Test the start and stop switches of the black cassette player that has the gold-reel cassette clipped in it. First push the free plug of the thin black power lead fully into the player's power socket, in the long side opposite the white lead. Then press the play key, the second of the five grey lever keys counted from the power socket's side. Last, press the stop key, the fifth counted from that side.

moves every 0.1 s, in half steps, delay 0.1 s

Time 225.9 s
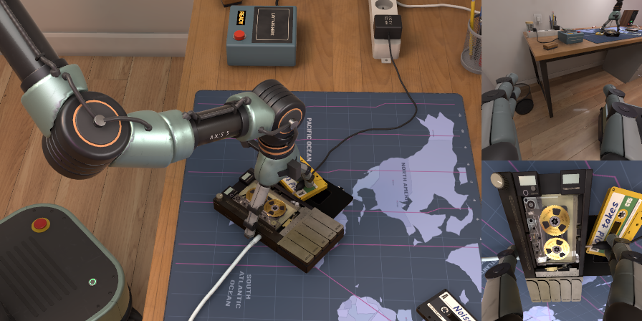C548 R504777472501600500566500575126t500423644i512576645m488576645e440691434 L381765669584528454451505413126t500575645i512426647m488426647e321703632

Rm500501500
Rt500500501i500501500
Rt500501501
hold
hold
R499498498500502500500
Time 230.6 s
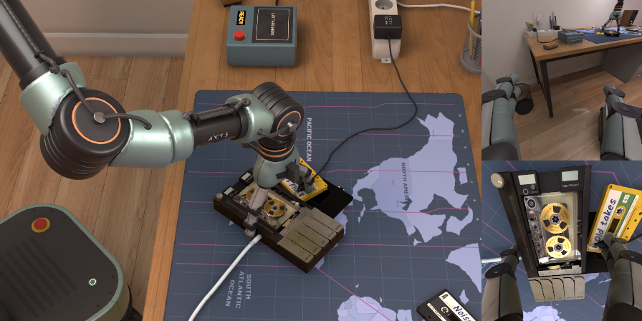C548 R504777471502600502569497572124t500429646i512570647m488570647e440688431 L381765669584528454451505413126t500575645i512426647m488426647e321703632

Rt500507502m500494502
Rt500498499i500501499m500502499
Ri500502499
Rt500494498i500507498m500508498
Rt500494498i500507498m500507498
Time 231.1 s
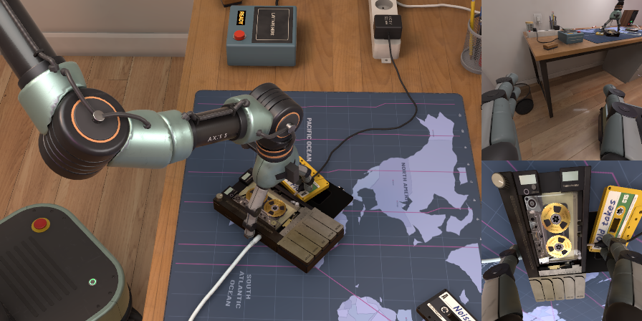C548 R504777471502600502569497572126t500427645i512572646m488572647e440687431 L381765669584528454451505413126t500575645i512426647m488426647e321703632

Rt500496499i500506499m500506499
Rt500499500i500504499m500503499
Rt500501501i500502500
Ri500500501
Ri500499500m500499500
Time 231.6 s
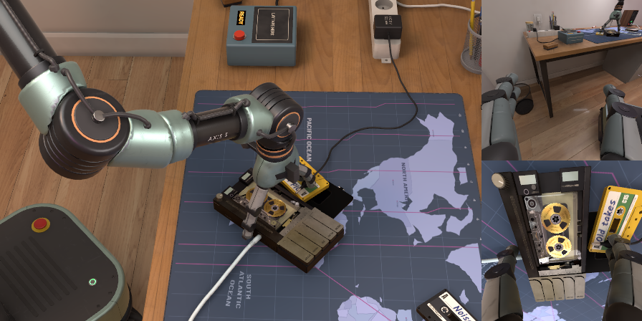C548 R504776471502600502569497572126t500423645i512579645m488578645e440687431 L381765669584528454451505413126t500575645i512426647m488426647e320703632

Ri500498501m500499501
Ri500498501m500499501
R500498500498500501500i500498501m500498501
R500500500i500498500
R498500501499500502500i500498500
